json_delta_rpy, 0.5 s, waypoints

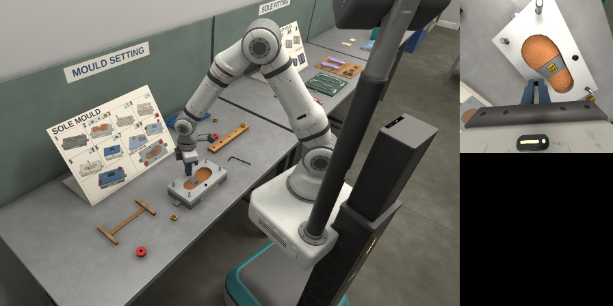R 409 281 60, -1 0 -100, -94 33 1, 9. Base. Camera -323 750 885, 56 -52 -64, -64 -77 6

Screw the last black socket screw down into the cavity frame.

{"arm": {"position": {"x": 1.2, "y": 0.7, "z": -0.2}, "rotation": {"roll": 0.0, "pitch": -0.4, "yaw": -67.3}, "grip": 0.00}, "base": {"forward": 0.1, "left": 0.0, "turn_left": 0.0}}
